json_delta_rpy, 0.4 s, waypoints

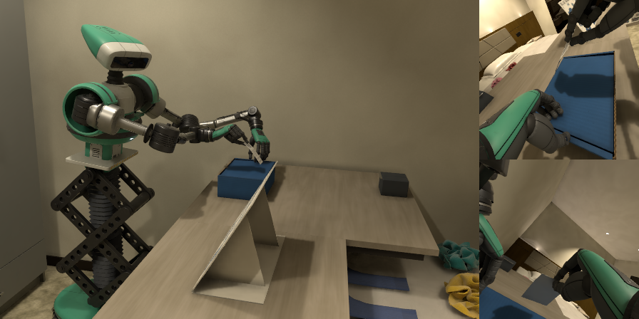R 551 150 1015, 84 -2 -54, 54 -2 84, 0, tips 15 42 123, 16 53 125, 6 45 63, -11 43 56, -22 41 51. L 566 293 910, -17 -14 -98, -66 76 1, 36, tips 15 -21 124, 21 -72 126, 4 -71 125, -12 -72 121, -27 -74 110. Base. Camera 909 -1706 1462, -19 94 -27, 98 21 3

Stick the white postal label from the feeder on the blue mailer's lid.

{"right": {"position": {"x": 1.1, "y": 4.3, "z": -2.0}, "rotation": {"roll": 0.2, "pitch": -0.4, "yaw": 0.1}, "thumb": {"thumb_x": 1.2, "thumb_y": 9.3, "thumb_z": -3.4}, "index": {"index_x": 1.9, "index_y": -12.3, "index_z": -5.0}, "middle": {"middle_x": 0.0, "middle_y": -0.3, "middle_z": 0.3}, "ring": {"ring_x": 0.8, "ring_y": -0.6, "ring_z": -0.2}, "little": {"little_x": 1.0, "little_y": -1.1, "little_z": 0.3}}, "left": {"position": {"x": -0.6, "y": 0.7, "z": -8.9}, "rotation": {"roll": 0.1, "pitch": 0.5, "yaw": 0.1}, "grip": 0.38, "thumb": {"thumb_x": -0.2, "thumb_y": -0.3, "thumb_z": 0.1}, "index": {"index_x": 0.0, "index_y": -0.1, "index_z": 0.0}, "middle": {"middle_x": 0.0, "middle_y": -2.2, "middle_z": 0.0}, "ring": {"ring_x": 0.0, "ring_y": -2.0, "ring_z": 1.0}, "little": {"little_x": 0.0, "little_y": -0.1, "little_z": 0.0}}, "base": {"forward": 0.0, "left": 0.1, "turn_left": 0.0}}
